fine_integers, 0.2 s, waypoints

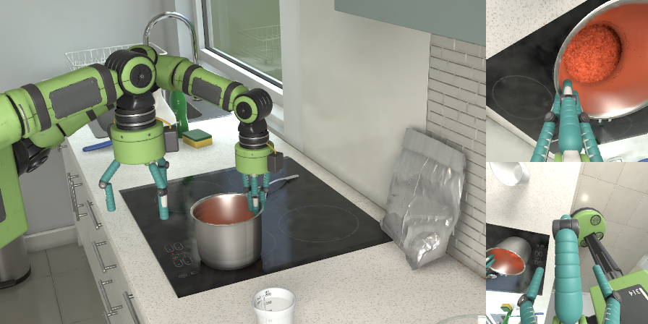R 475 51 255, 0 0 -100, 0 -100 0, 102. L 521 398 100, -2 -1 -100, -67 -74 2, 14. Camera 1026 -760 710, -39 84 -37, 92 39 -6
47460,5068,25545,-31414,9,0,10193,52130,39819,10010,29173,-11195,-162,1445

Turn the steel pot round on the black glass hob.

47434,5072,25561,-31415,9,-4,10197,51294,40444,9910,30095,-8912,6,40
